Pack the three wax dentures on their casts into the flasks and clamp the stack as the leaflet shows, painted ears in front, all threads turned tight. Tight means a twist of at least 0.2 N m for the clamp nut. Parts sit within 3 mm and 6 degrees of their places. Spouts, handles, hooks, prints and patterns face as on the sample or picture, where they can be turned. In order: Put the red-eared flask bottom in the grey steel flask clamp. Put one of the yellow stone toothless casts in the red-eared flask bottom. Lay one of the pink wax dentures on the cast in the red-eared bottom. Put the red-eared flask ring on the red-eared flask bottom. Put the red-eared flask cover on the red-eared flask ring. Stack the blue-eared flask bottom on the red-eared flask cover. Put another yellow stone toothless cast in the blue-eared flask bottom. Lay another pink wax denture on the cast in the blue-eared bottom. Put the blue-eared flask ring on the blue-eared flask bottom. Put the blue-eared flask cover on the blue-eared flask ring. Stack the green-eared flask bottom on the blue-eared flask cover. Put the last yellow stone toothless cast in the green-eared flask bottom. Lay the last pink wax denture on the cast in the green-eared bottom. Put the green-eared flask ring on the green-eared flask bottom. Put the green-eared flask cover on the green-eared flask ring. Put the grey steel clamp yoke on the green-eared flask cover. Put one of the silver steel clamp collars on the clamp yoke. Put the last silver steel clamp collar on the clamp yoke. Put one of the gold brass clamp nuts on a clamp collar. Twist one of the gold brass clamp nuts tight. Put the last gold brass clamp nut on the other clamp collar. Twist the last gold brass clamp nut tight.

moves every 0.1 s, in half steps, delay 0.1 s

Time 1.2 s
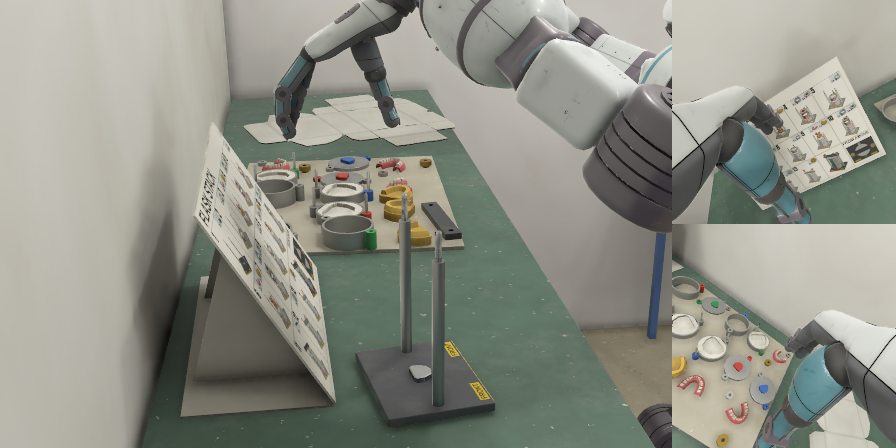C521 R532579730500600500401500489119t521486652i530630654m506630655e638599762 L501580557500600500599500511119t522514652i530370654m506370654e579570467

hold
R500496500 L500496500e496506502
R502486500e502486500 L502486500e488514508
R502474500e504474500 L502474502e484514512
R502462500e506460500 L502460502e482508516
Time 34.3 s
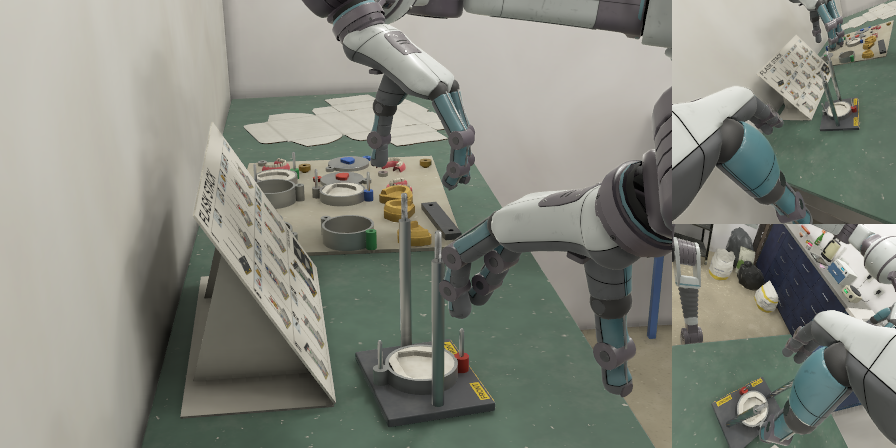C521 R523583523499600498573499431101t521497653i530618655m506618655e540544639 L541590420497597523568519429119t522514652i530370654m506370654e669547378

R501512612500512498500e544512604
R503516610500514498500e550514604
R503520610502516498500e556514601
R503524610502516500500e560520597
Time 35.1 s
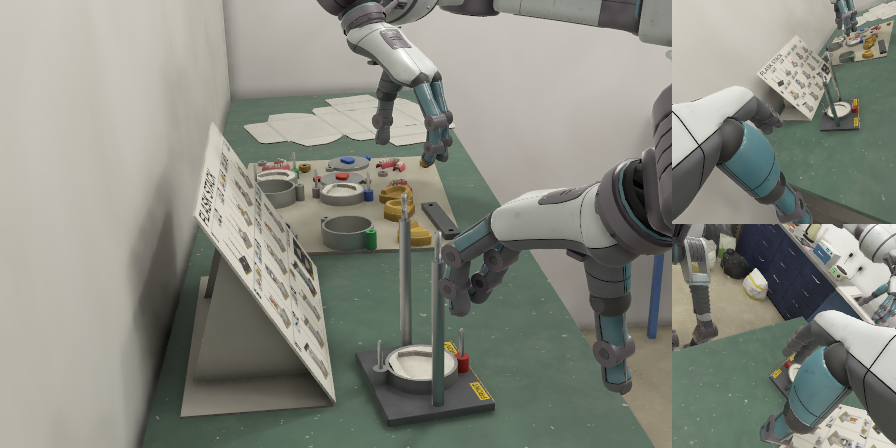C521 R524592570499600498556498417101t521497653i530618655m506618655e563551681 L541590420496597523568519429119t522514652i530370654m506370654e669547378

R502538606502516500500e573518569
R502534604500516500500e577518567
R502538606500516500500e576516559
R502538606502516500500e576514553
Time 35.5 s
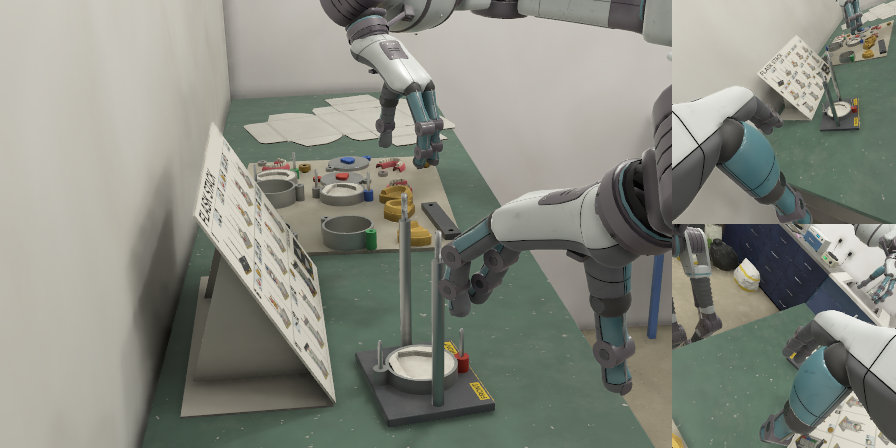C521 R525600593499600498545498411101t521497653i530618655m506618655e579555697 L541590420497597523568519429119t522514652i530370654m506370654e669547378

R500536606502516500500e575510549
R502542606502516498500e575514545
R502536604500516500500e572512539
R500532604500516500500e572506535
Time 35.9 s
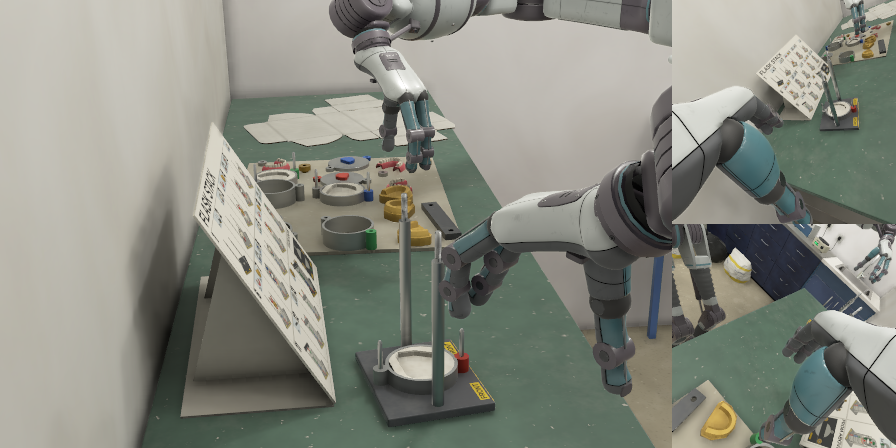C521 R525608616499600498535499406101t521497653i530618655m506618655e596558708 L541590420497597523568519429119t522514652i530370654m506370654e669547378

R502540606502516500500e567508530
R500536606502514500500e567504528
R502544604502512500500
R502548598502510500500
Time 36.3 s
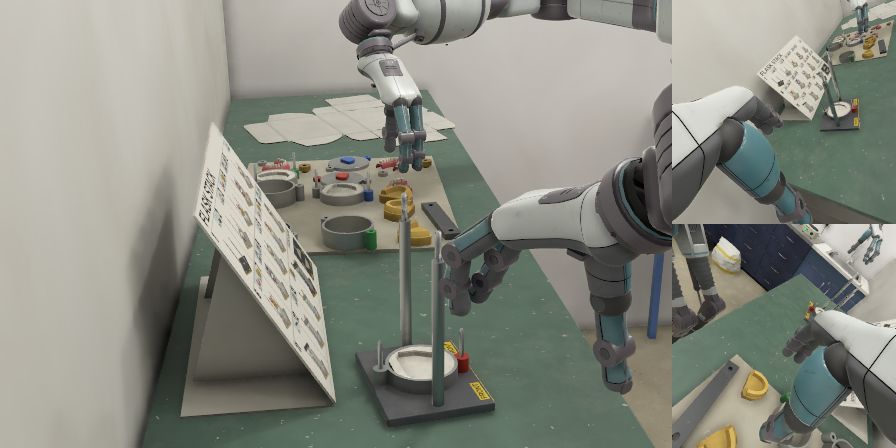C521 R526616638499600498524498403101t521497653i530618655m506618655e611559715 L542590420497597523568519429119t522514652i530370654m506370654e669547378

R500552586502508500500
R501558570
R500550540
R499536514
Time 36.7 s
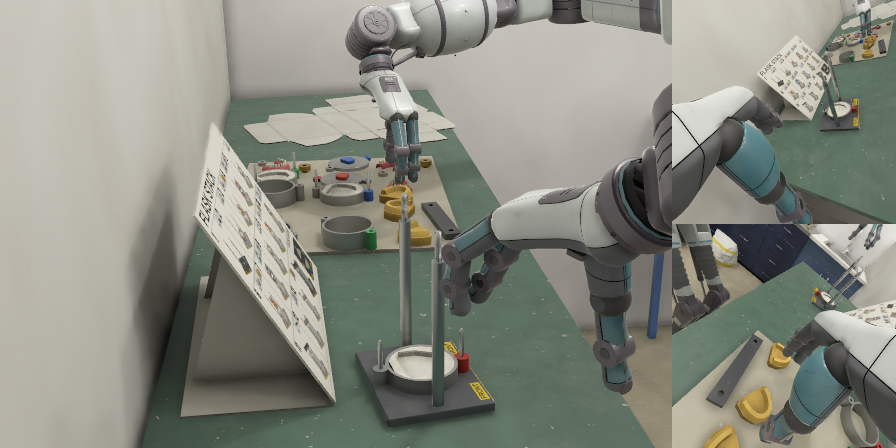C521 R526628655499600499520499402101t521497653i530618655m506618655e619561718 L542590420497597523568519429119t522514652i530370654m506370654e669547378

R500518500
hold
hold
hold
